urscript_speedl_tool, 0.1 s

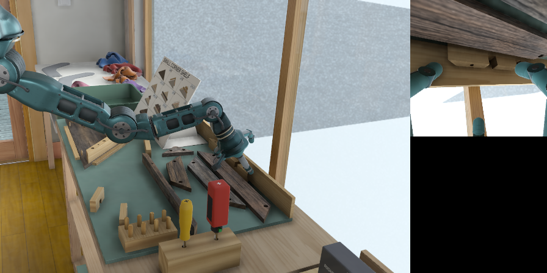R 148 626 1319, 36 69 63, -44 -48 76, 109, tips 0 -63 152, 55 32 152, -55 32 152. Base. Camera 725, 2 39 92, 100 -4 0

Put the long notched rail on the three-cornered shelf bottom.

speedl(in_tool([0.019, -0.013, 0.051, 0.00, 0.00, 0.00]), a=5)
rq_move(66)
set_thumb([0.000, 0.000, 0.000])
set_index([0.000, 0.000, 0.000])
set_middle([0.000, 0.000, 0.000])
set_base([0.000, 0.000, 0.00])
